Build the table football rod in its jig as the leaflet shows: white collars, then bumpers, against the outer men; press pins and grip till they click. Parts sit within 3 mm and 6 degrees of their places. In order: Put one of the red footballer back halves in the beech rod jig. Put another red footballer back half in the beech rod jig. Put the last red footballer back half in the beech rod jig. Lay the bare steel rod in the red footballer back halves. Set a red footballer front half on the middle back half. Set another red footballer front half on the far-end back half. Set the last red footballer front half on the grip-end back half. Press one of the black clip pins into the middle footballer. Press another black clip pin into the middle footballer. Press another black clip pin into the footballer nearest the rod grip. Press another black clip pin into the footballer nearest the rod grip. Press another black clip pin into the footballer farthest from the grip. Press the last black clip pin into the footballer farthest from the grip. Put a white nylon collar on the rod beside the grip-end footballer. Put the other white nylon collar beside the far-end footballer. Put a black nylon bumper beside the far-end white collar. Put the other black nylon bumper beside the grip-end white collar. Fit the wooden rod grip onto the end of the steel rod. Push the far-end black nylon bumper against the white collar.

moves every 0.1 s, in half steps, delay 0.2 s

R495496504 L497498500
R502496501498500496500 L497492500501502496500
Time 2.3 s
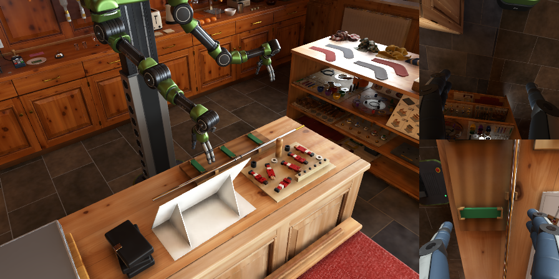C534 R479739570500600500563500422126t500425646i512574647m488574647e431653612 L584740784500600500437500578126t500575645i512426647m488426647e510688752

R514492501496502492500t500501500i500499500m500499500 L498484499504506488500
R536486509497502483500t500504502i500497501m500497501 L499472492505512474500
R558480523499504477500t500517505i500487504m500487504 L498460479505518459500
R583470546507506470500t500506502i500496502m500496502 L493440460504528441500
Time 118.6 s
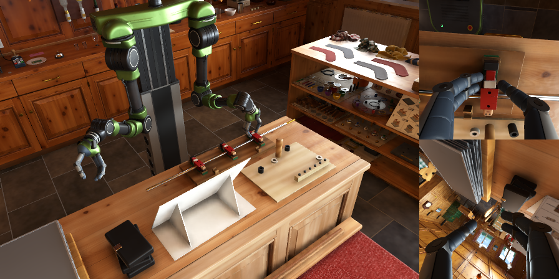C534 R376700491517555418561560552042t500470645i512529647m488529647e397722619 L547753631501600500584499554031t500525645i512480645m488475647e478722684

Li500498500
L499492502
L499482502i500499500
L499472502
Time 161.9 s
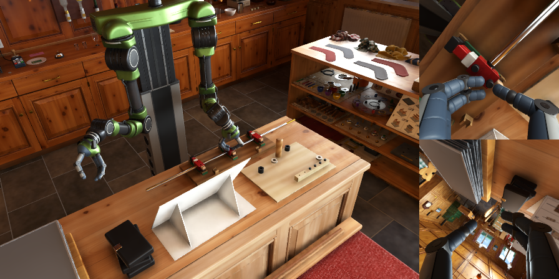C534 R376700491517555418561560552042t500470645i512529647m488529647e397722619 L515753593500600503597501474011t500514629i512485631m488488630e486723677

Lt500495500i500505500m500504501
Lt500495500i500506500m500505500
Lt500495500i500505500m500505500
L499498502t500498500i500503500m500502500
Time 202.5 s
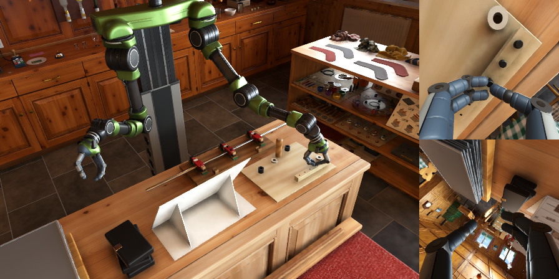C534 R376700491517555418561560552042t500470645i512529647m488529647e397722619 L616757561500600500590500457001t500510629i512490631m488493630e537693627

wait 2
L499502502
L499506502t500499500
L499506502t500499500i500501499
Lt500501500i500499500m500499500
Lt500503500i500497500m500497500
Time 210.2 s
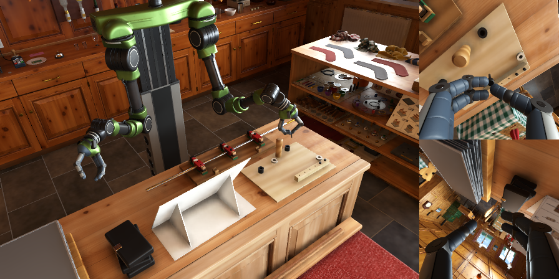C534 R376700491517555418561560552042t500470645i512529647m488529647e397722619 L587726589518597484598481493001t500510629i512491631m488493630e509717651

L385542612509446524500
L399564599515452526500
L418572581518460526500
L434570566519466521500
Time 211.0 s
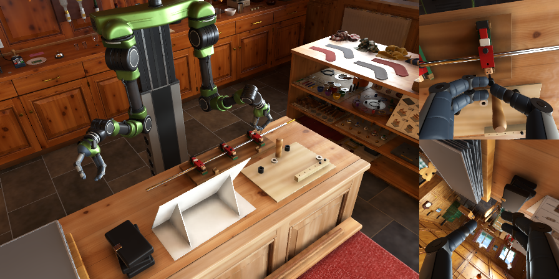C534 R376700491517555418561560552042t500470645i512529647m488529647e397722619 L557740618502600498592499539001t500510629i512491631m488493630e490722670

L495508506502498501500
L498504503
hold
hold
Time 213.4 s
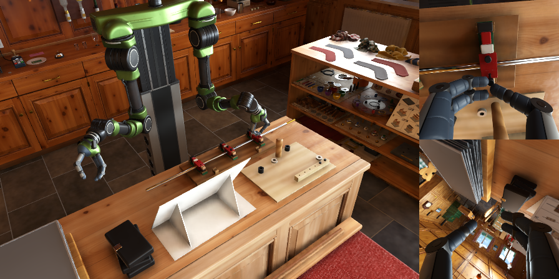C534 R376700491517555418561560552042t500470645i512529647m488529647e397722619 L555748619507600499591494541001t500510629i512491631m488493630e485723676

L499500502
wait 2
L499508502
L498514503
L499520504
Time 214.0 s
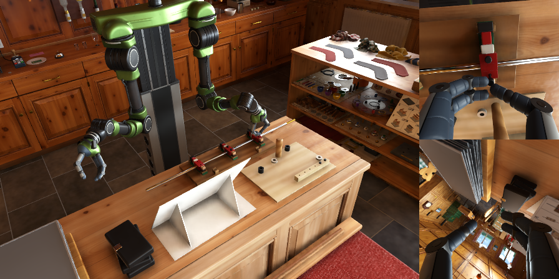C534 R376700491517555418561560552042t500470645i512529647m488529647e397722619 L555748619507600499591494541001t500510629i512491631m488493630e485723676

L500520503
L500518503
L499516502i500502500
Li500501500
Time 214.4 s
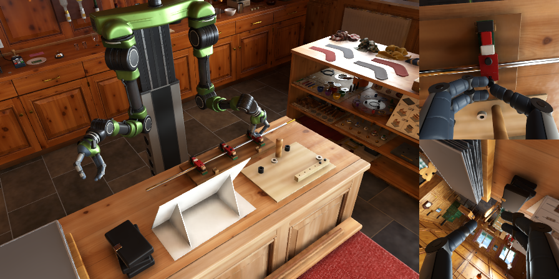C534 R376700491517555418561560552042t500470645i512529647m488529647e397722619 L555751619507600499591494541001t500510629i512490631m488493630e484722677

Lt500501500i500499500m500499500
Lt500503501i500498500m500497500
Lt500504501i500496500m500496500
Lt500505501i500496500m500496500
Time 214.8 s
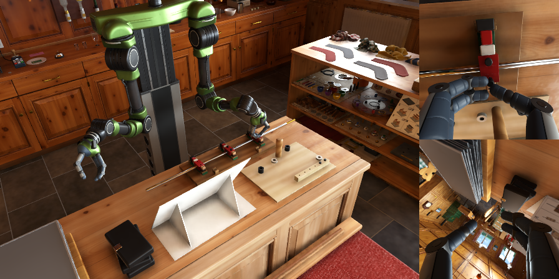C534 R376700491517555418561560552042t500470645i512529647m488529647e397722619 L555752619507600499591494541002t500510628i512490631m488493630e484722677

hold
Lt500503500
L500498503t500502500
L501488506500500507500t500501500
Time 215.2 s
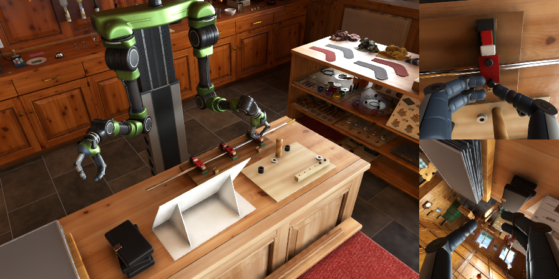C534 R376700491517555418561560552042t500470645i512529647m488529647e397722619 L555753619507600499591494541011t500515629i512486631m488489630e484723677

L502480507502500514500t500496500i500505499m500503500
L504480505502500514500i500506499m500504500
Lt500495500
Lt500495501i500505500m500504501
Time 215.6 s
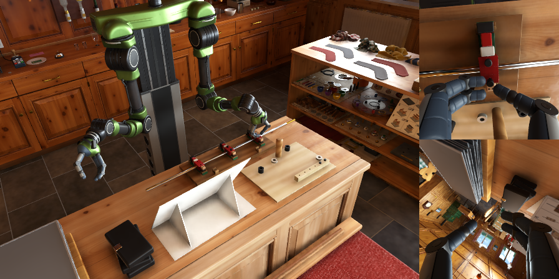C534 R376700491517555418561560552042t500470645i512529647m488529647e397722619 L555751620503600499591498541008t500514629i512487631m488489630e485723676

Lt500495500i500505500m500504500
Lt500495500i500505500m500504500
L499500502t500498499i500501499m500501499
L499508502t500498499i500501499m500502499
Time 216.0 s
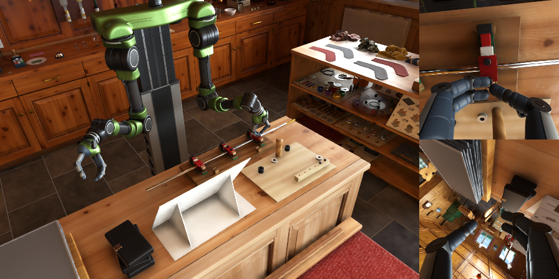C534 R376700491517555418561560552042t500470645i512529647m488529647e397722619 L555750620500600500591500541000t500508630i512494631m488494630e486723674

L499516502t500498499i500501500
L499520502i500502500m500502500
L498524503
L498532503
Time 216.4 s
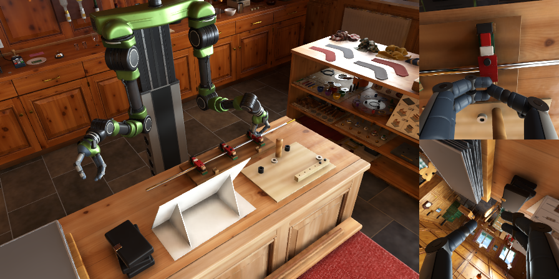C534 R376700491517555418561560552042t500470645i512529647m488529647e397722619 L556751620501600500591500541000t500505628i512495630m488495630e486723674

L498540503i500501500
L499542502
L500534503
L499534502
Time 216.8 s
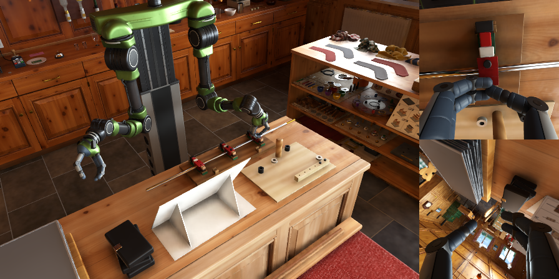C534 R376700491517555418561560552042t500470645i512529647m488529647e397722619 L556753620501600500591499541000t500504626i512496628m488496630e486723675

L499534502500500503500
hold
hold
L498512503
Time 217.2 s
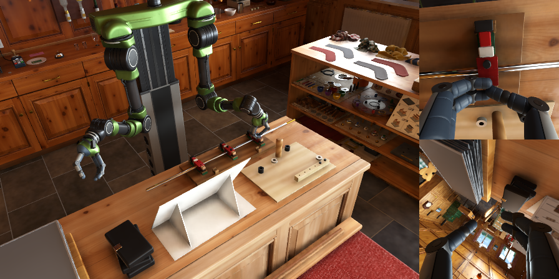C534 R375700492517555418561560552042t500470645i512529647m488529647e397722619 L556754620501600500591499541000t500504625i512495627m488496630e486722675

L498494503t500502504
L499482502t500505504i500497503m500497500
L499472502t500511504i500491503m500491501
L498466503t500514502i500487501m500487500
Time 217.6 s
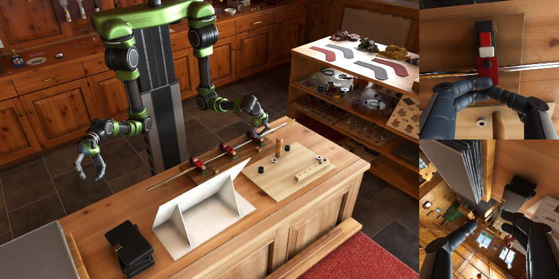C534 R376700491517555418561560552042t500470645i512529647m488529647e397722619 L555753620500600500591500541000t500504626i512496629m488496630e486723675

L498468503t500511501m500489500
L498476503
L499484502
L502490501
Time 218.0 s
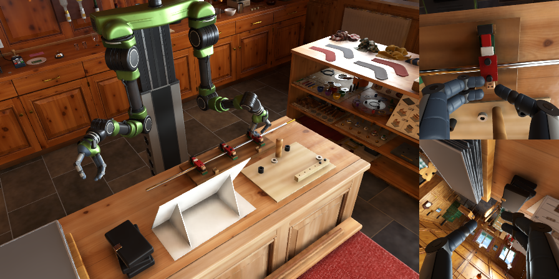C534 R376700491517555418561560552042t500470645i512529647m488529647e397722618 L555749620500600500591500541017t500518629i512484630m488484630e486723674

hold
hold
hold
hold
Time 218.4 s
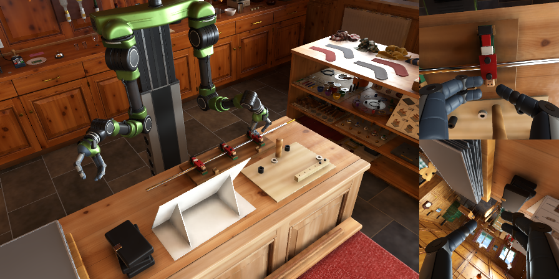C534 R376700491517555418561560552042t500470645i512529647m488529647e397722619 L556747620500600500591500541020t500519629i512482630m488482631e487723673

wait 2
L506492495498502499500
L517482487497506498500
L535466476493512492500
L556450464488518489500
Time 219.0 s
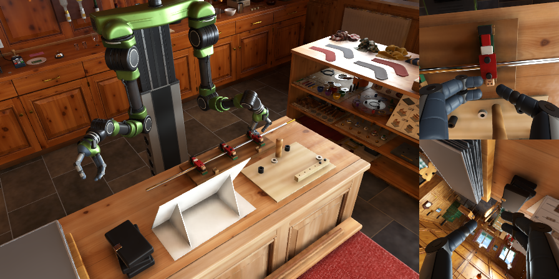C534 R376700491517555418561560552042t500470645i512529647m488529647e397722619 L556747619500600500591500541020t500519629i512482630m488482631e487723673

L578428451486526482500
L596416441482534477500
L611420430486542475500
L621436420493546475500
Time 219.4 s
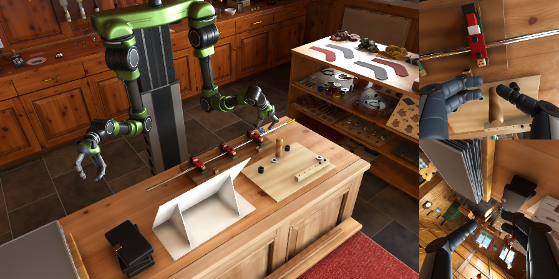C534 R376700491517555418561560552042t500470645i512529647m488529647e397722619 L566738613506600493595496531020t500519629i512482630m488482631e492722668

L628464411501548478500
L631490403507550483500
L633516402511548488500
L630536402513546492500
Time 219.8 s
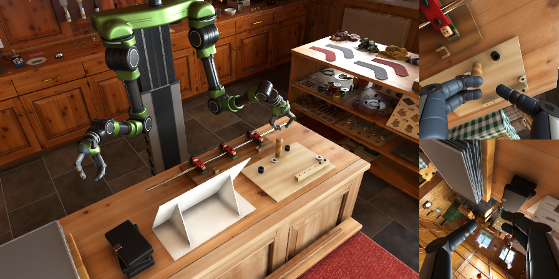C534 R376700491517555418561560552042t500470645i512529647m488529647e397722619 L585729600516598488599485506020t500519629i512482630m488482631e503720658

L623556402513542500500
L613572404514538505500
L601584408513534512500
L587590415515530516500
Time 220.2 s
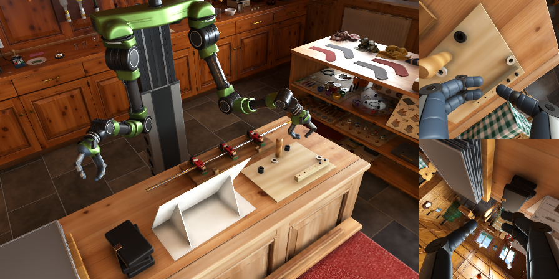C534 R376700491517555418561560552042t500470645i512529647m488529647e397722619 L606735583515598491597483480020t500519629i512482630m488482631e517713647

L571586428514526518500
L552576444510522517500
L531560465506516512500
L513544482502510507500
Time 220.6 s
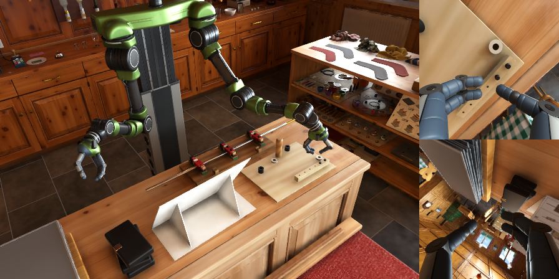C534 R376700491517555418561560552042t500470645i512529647m488529647e397722619 L621749570505600498593495463020t500519629i512482630m488482631e533700634

L502530494502506504500
L500518497
L498510499
hold
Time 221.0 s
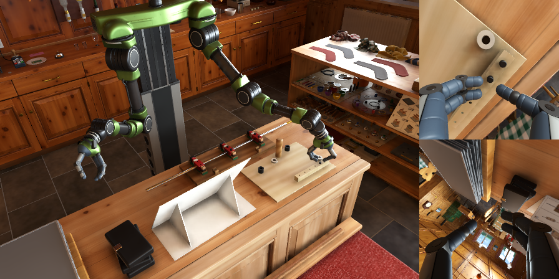C534 R376700491517555418561560552042t500470645i512529647m488529647e397722619 L623756566500600500591500458020t500519629i512482630m488482631e541691629

hold
hold
hold
hold
hold
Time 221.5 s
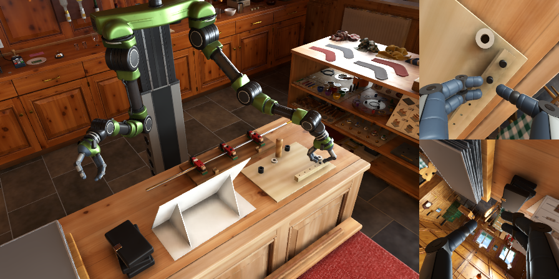C534 R376700491517555418561560552042t500470645i512529647m488529647e397722619 L623757566500600500590500457020t500519629i512482630m488482631e541690628

hold
L499504502
L499510502
L499514502499500502500
L499512502
L499508502
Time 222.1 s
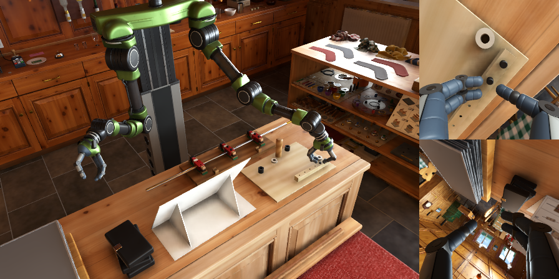C534 R376700491517555418561560552042t500470645i512529647m488529647e397722619 L623759566500600500590500457020t500519629i512482630m488482631e541690628

L499504502t500496500i500504500m500504500
Lt500495500i500505500m500505500
Lt500495500m500505500
Lt500495500i500505500m500505500
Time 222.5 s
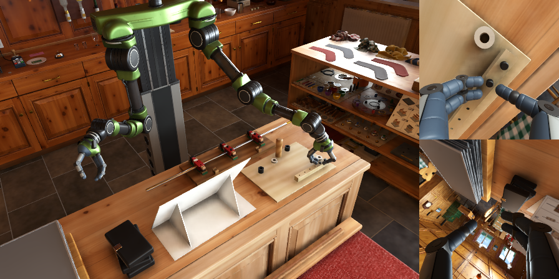C534 R376700491517555418561560552042t500470645i512529647m488529647e397722619 L624760566499600500590501457017t500517629i512484630m488484631e542689628

Lt500495500i500505500m500505500
Lt500495500i500505500m500505500
Lt500498500i500502500m500505500
Lt500501500i500500499m500505500
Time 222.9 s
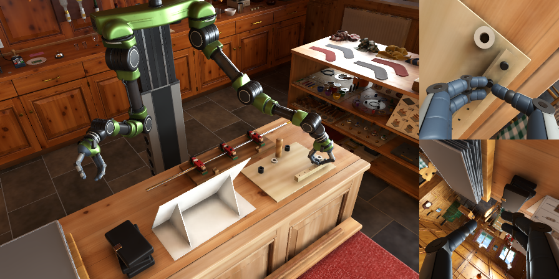C534 R376700491517555418561560552042t500470645i512529647m488529647e397722619 L624760566499600500590500457005t500512629i512489631m488490631e542689628

Lt500498499i500502499m500500499
Lt500497498m500499499
Li500503499m500499499
L498494503
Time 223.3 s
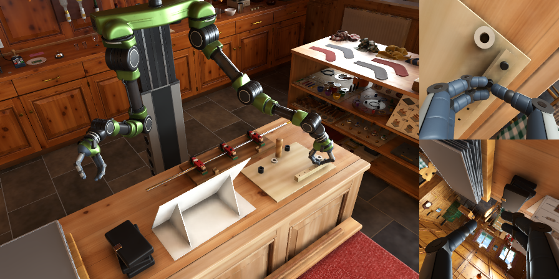C534 R376700491517555418561560552042t500470645i512529647m488529647e397722619 L624760566499600500590501457003t500511630i512489631m488494630e542689628

L498490503
L499486502
L499484502
L497486500
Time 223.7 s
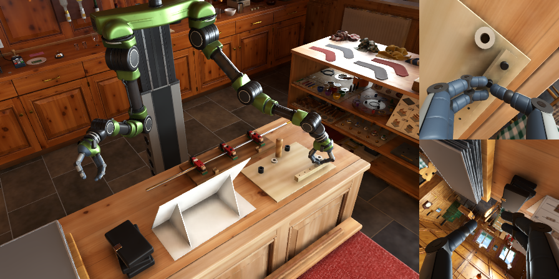C534 R376700491517555418561560552042t500470645i512529647m488529647e397722619 L623760566499600500590501457002t500510629i512489631m488493630e542690628

L496488502
hold
L499494502t500499500
hold
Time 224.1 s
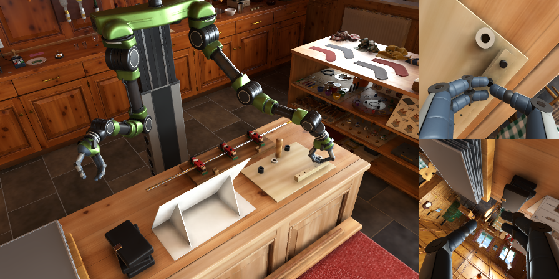C534 R376700491517555418561560552042t500470645i512529647m488529647e397722619 L623758566499600500590501457001t500509628i512490631m488493630e542690628

hold
hold
hold
hold
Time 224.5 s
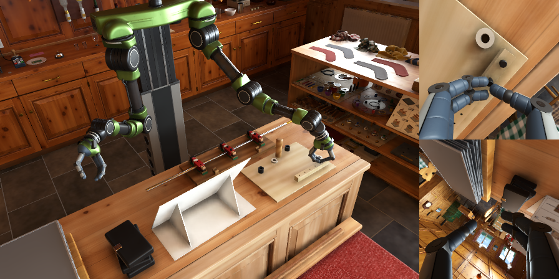C534 R376700491517555418561560552042t500470645i512529647m488529647e397722619 L623757566499600500590501457001t500509629i512490631m488493630e542690628

hold
hold
hold
L496496502
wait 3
L499492502t500498499
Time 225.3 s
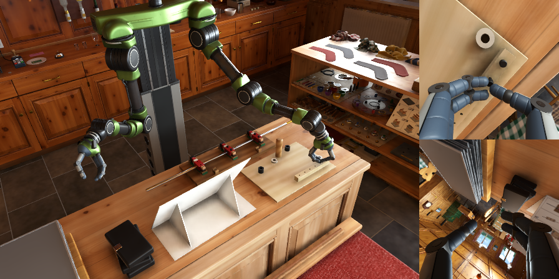C534 R376700491517555418561560552042t500470645i512529647m488529647e397722619 L623757566499600500590500457001t500509629i512490631m488493630e541690629

L499484502
L499472502
L494466501i500501500m500501500
L477466501498500496500
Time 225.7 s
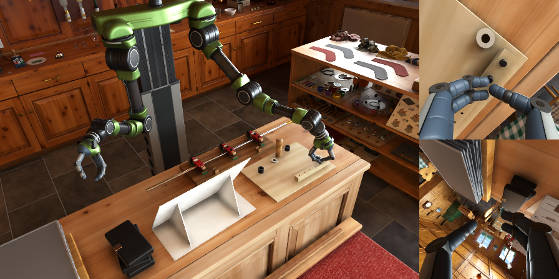C534 R376700491517555418561560552042t500470645i512529647m488529647e397722619 L623756566499600500590500457000t500508628i512492630m488493630e541690629

L451470499495500494500
L414476501493498492500i500501500
L382480502492498491500
L352484505493498492500
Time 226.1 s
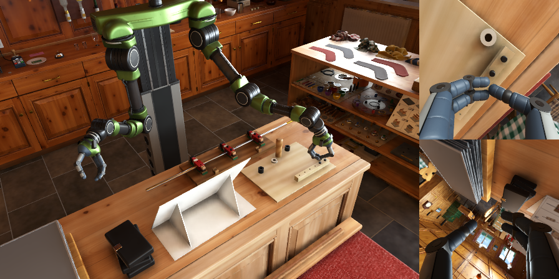C534 R376700491517555418561560552042t500470645i512529647m488529647e397722619 L621752566501600499590499457000t500508628i512492630m488494630e538694630

L335484507494498495500
L327484509495498496500
L324484509
L324486509499500502500
